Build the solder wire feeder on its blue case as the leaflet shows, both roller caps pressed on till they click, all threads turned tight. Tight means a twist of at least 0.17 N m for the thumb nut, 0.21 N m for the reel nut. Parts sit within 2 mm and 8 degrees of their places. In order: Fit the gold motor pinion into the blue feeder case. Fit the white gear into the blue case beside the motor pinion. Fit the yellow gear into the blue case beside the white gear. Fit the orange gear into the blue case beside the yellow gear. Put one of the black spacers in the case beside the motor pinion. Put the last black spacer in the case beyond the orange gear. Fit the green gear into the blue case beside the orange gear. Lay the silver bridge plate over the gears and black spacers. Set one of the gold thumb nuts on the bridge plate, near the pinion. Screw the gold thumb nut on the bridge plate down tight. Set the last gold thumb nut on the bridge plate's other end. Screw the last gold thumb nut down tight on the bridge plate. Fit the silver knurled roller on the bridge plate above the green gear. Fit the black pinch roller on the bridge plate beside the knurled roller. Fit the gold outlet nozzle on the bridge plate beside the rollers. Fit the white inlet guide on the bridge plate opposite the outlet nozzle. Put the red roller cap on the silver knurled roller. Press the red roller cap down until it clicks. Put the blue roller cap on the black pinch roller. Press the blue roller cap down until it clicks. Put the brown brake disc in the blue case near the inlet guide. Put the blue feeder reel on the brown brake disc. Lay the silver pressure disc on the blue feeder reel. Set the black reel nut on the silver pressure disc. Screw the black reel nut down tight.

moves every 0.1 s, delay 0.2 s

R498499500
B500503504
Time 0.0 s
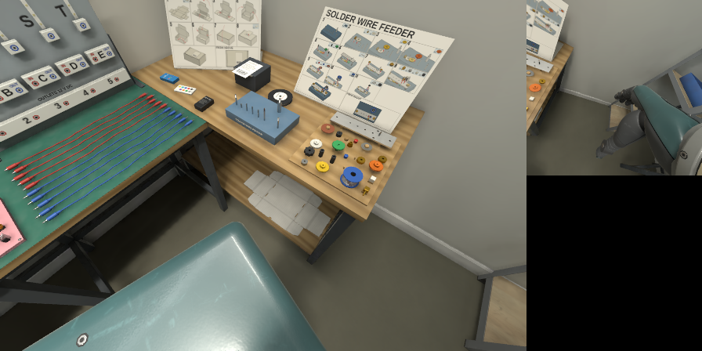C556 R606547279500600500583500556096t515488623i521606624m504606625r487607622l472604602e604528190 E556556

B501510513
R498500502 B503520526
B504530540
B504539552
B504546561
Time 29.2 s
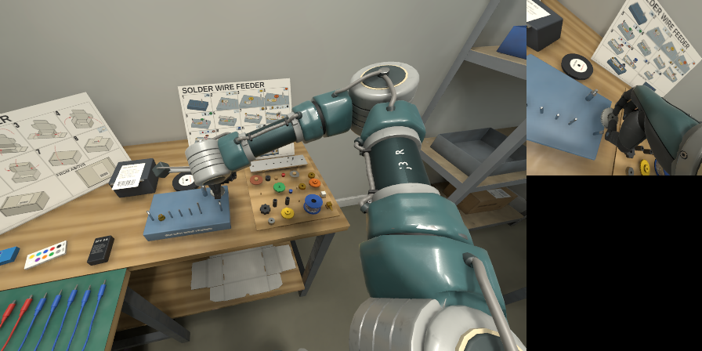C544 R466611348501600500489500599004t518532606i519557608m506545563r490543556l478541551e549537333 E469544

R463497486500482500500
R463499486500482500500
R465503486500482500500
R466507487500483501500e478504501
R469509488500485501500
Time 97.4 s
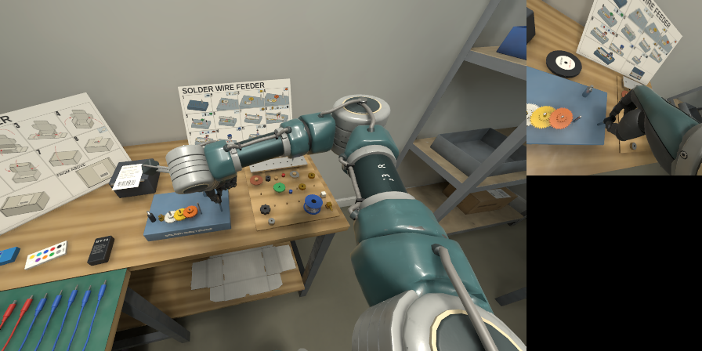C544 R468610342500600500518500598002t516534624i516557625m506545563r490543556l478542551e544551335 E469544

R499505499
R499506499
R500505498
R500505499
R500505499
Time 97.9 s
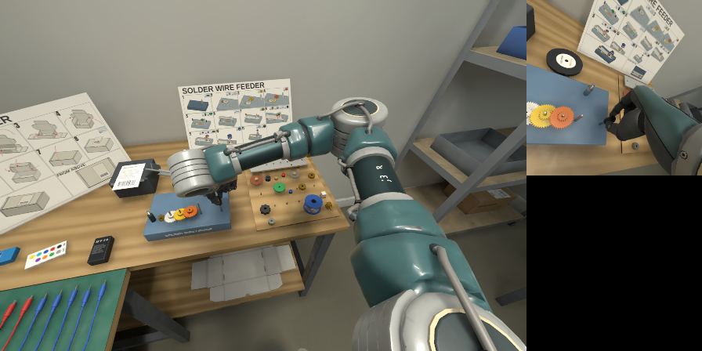C544 R468612342500600500518500598002t516534624i516557625m506545563r490543556l478542551e544552335 E469544

R500505499
R499505499
R499505499
R500505499
R500505499
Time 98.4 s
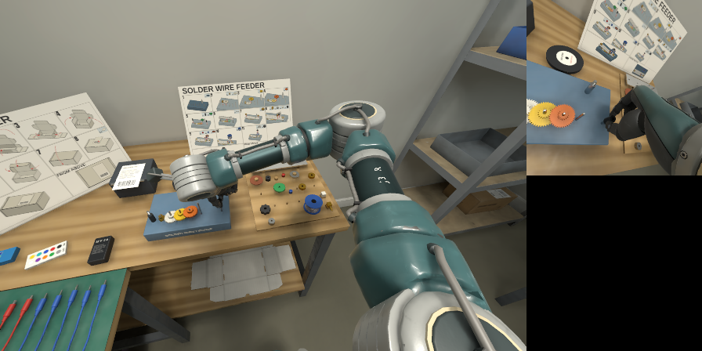C544 R468615342500600500518500598002t516534624i516557625m506545563r490543556l478542551e544554335 E469544

R500506499
R500505499
R500505499
R500505499
R500505499
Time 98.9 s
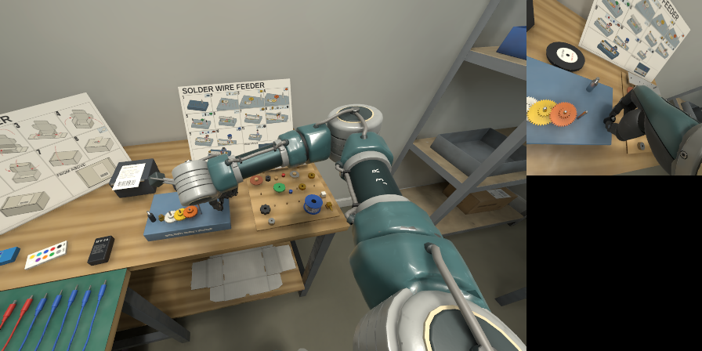C544 R468618342500600500518500598002t516534624i516556625m506545563r490543556l478542551e544556335 E469544

R500504499
R499502499
R499501499
hold
hold
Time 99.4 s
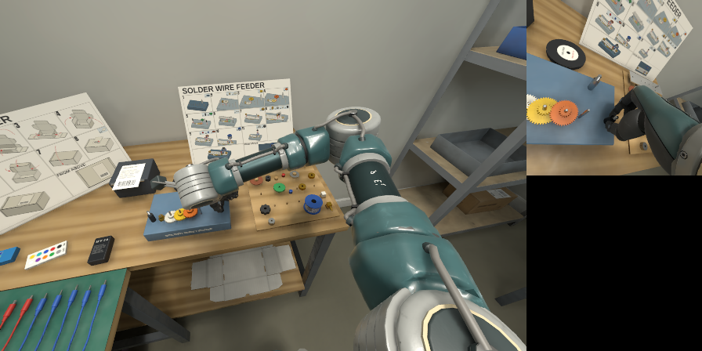C544 R468621342500600500518500598002t516534624i516556625m506545563r490543556l478542551e543557336 E469544

R500500499t501513496i502489496
Rt501505499i501496499
Rt500499500i500501500
Rt500499500
Rt500498500i499502500
Rt500498500i499502500
Rt500496500i499506500m500500501r500499501l500500501
Rt500491500i499511500m500498504r500498504l501498503
Rt500486500i500516500m500497505r500499503l501497504
Rt500487500i500515500m500500505r500499506l500499504
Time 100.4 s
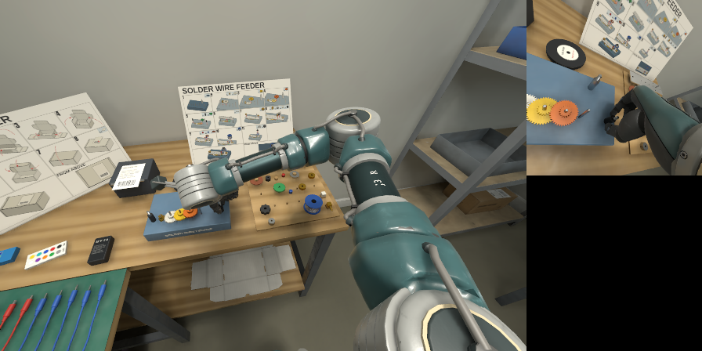C544 R468621342500600500518500598010t515529625i515562625m507545564r490542556l478542552e543557335 E469544

Rm500500506l500500503
Rm500501506l500500503
Rr500500502
Rr500500502l500500502
R499498499r500500502
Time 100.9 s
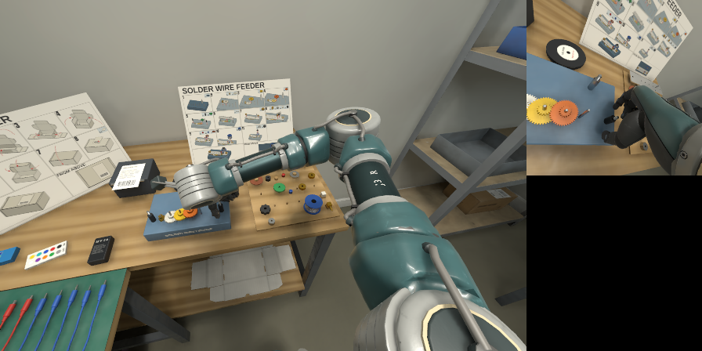C544 R468621342500600500518500598032t515515625i515579625m507544573r490541563l478540557e543557335 E469544

R499491498l501500501
R500482499r500499501e502489500
R505474501l501499501
R512471505
R524484513
R536501520
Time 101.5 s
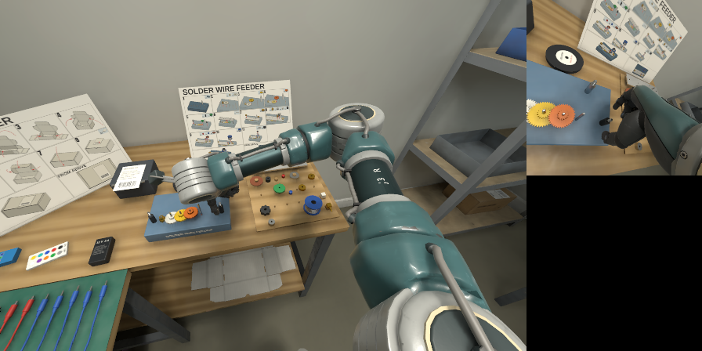C544 R469616343500600500518500598032t515514625i515579625m507544574r490540566l479539559e545554335 E469544

R542511523e545502487
R543513523
R542512523
R542513523
R540512522
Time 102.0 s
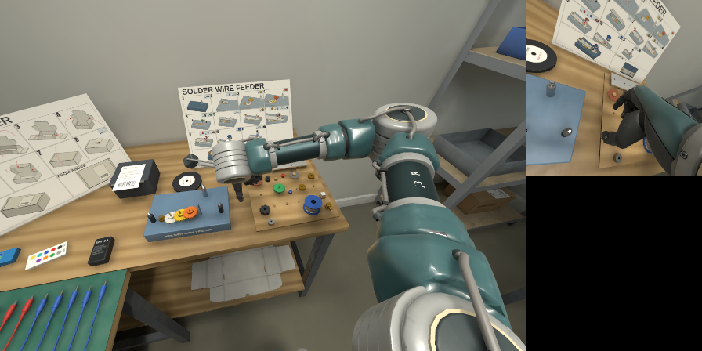C544 R487614353500600500518500598032t515514625i515579625m507544574r490540566l479539560e565553330 E469544

R537511521
R532509517
R526507514
R517506509
R511504505
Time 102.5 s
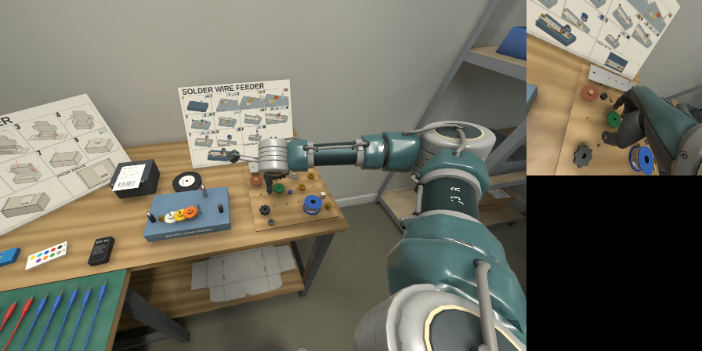C544 R507621365500600500518500598032t515514625i515579625m507544574r490540566l479539560e582556320 E469544

R505502502
hold
hold
hold
R499507498
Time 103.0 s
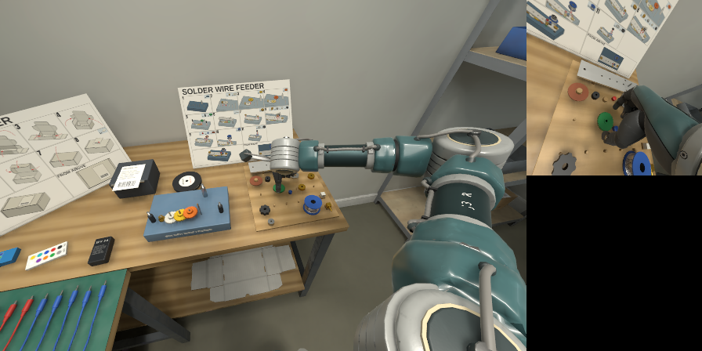C544 R513623368500600500518500598032t515514625i515579625m507544574r490540566l479539560e586557317 E469544

R499514498e498501502
R499515499e498501502
R499509500e497501502
R500504499
R500501498
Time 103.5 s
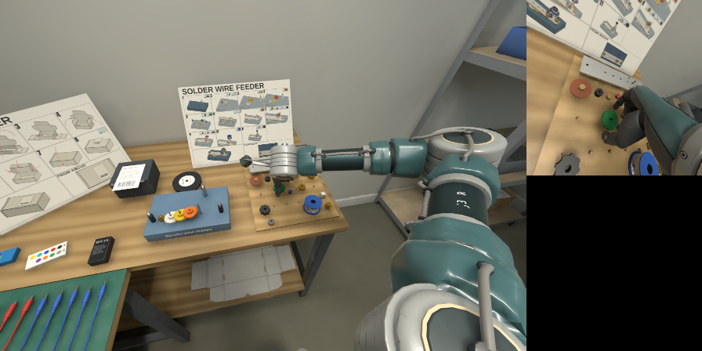C544 R513628368500600500518500598032t515514625i515579625m507544574r490540566l479539560e585557318 E469544

hold
hold
Rt500503500i500497500
Rt500505500i500495500
Ri500495500
Rt500505500i500495500
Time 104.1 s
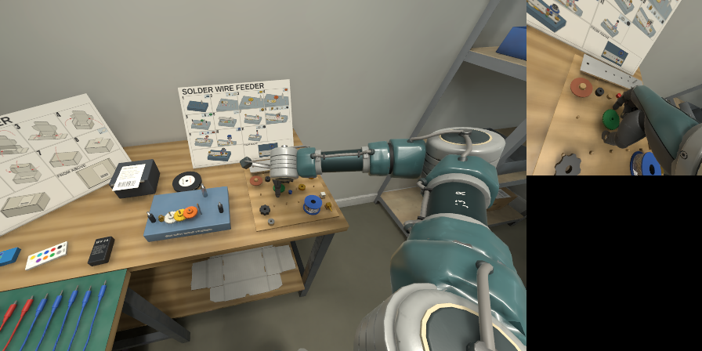C544 R513629368500600500518500598030t515516625i515578625m507544574r490540566l479539560e585557318 E469544

Rt500505500i500495500
Ri500495500
Ri500497499
Rt500508498i501491498m500500498r500500498l500500498
Rt501515497i502486497m500500497r500500497
